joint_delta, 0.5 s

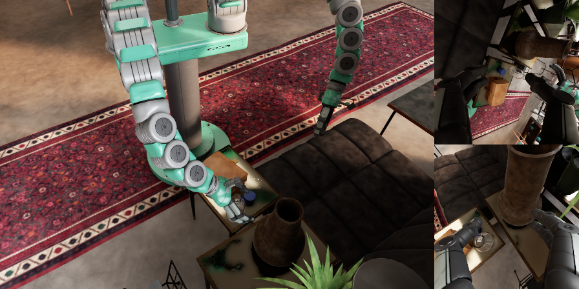R joints -5 25 5 15 61 16 -28, 811 -8 680, 24 67 -70, 94 -34 0, 83, tips 0 -51 145, 12 49 147, -12 49 146. L joints -3 15 37 21 -12 12 82, 660 332 741, 41 -47 -79, 50 -61 62, 64, tips 0 41 145, 12 -40 146, -12 -40 147. Camera 1225 -258 1511, -62 23 -75, 34 94 0

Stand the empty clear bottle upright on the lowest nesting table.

R506501491493481501536501t500500500i500500500m500500500 L502500500501499500499501t500501500i500500500m500500500
